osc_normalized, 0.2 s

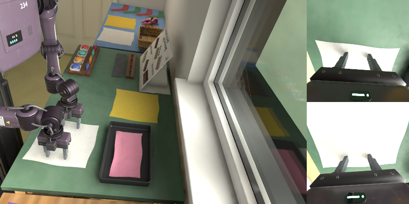R 312 -127 15, 0 0 -100, 98 22 0, 60. L 273 48 15, 0 0 -100, 98 22 0, 60. Base. Camera 737 -670 846, -11 78 -61, 95 26 16

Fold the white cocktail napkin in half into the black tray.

[0.001, -0.003, -0.021, 0.000, 0.000, 0.000, -0.09, 0.003, 0.000, -0.020, 0.000, 0.000, 0.000, -0.09, 0.000, 0.000, 0.000]
